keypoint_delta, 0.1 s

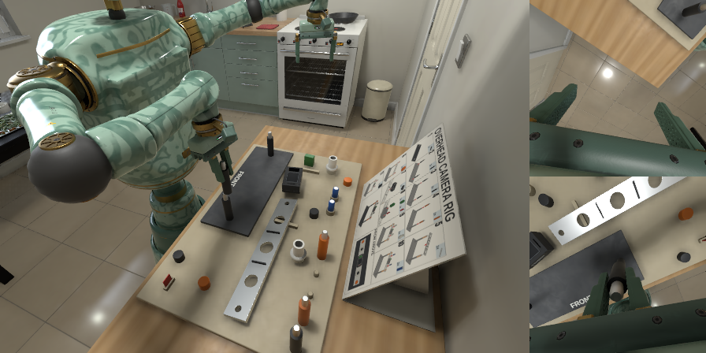R -126 429 528, 13 99 -10, -59 0 -81, 23. L 165 309 1025, 1 100 7, -100 1 4, 110. Base. Camera 632, -3 64 77, 100 5 0

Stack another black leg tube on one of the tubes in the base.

R489503510493501490504501508 L500500500 B500500500
